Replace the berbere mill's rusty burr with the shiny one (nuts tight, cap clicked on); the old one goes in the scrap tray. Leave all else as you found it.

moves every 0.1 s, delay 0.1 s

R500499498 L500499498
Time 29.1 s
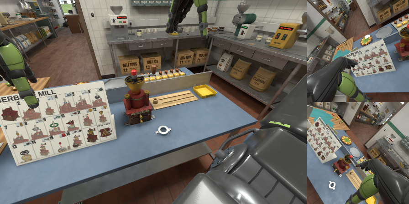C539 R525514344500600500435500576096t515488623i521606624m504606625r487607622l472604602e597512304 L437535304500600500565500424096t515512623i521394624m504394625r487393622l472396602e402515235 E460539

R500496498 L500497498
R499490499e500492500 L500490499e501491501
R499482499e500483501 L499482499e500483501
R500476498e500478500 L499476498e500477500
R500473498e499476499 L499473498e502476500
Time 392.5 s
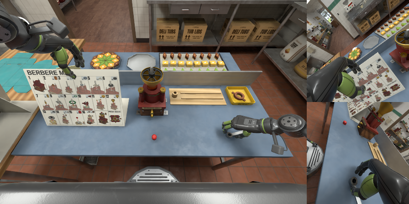C554 R599647305500600500417500555038t515520624i523573625m506574625r490540566l478539560e637552237 L437568333500600500500500400043t515482624i524425626m506424625r490460566l478461559e376535264 E500554

R500508499t500504500i500496500m500496500
Rt500504500i500496500m500496500
R500500499t500504500i500495500m500496500
Rt500504500i500496500m500496500
Rt500504500i500495500m500496500
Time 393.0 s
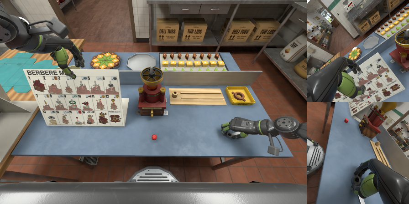C554 R599650305500600500416500555028t515525624i523567625m506568625r490540566l479539560e637553240 L437568333500600500500500400043t515482624i524425626m506424625r490460566l478461559e376535264 E500554

Rt500505500i500495500m500496500
Rt500502500i500498500m500496501
R500500499t500500499i500501500m500496501
Rt500507498i500496499m500499499
Rt501519495i499490498m500494497r500500498l500500498
R500499499t503530490i498485495m499489494r500500497l501500497
R500492499t503532488i497483494m499486493
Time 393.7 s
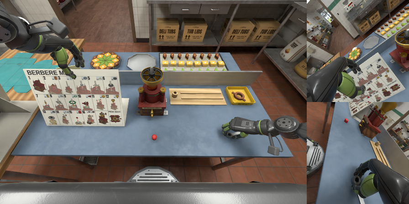C555 R599650305500600500416500555021t515528624i524564626m506564625r490540566l478539559e637553240 L437568333500600500500500400043t515482624i524425626m506424625r490460566l478461559e376535264 E500554

R499483499m499485493r500500497l501501497
R495473501i497483494m500486494r500500497
R490466504501501500500i498483494l500500498
R480461509501502500500r500500497l500500498
R470460513501502499500
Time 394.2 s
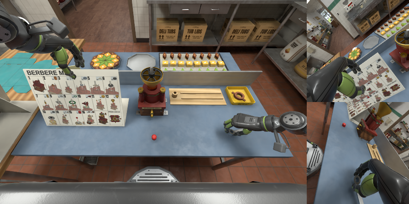C555 R597640306500600501417500555019t515529624i523564625m506563625r490540561l479540555e637552234 L437568333499600500500500400043t515482624i524425626m506424625r490460566l478461559e376535264 E500554

R464461515501503499500r500501497l500501498
R463463516501503499500
R462464517501503499500
R461465517501504499500t504531488r500501498l500501498
R461465516501504499500
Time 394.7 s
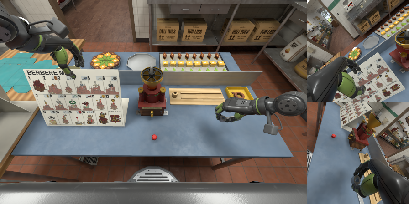C555 R580620314502600502420500559019t515529624i524563625m506563625r490541558l479541553e637551240 L437568333499600500500500400043t515482624i524425626m506424625r490460566l478461559e376535264 E500554

R461465516501504499500
R461465516502504499500t505531488r499502499
R460466516502504499500e489487540
R460467516502504499500
R461467517501504499500
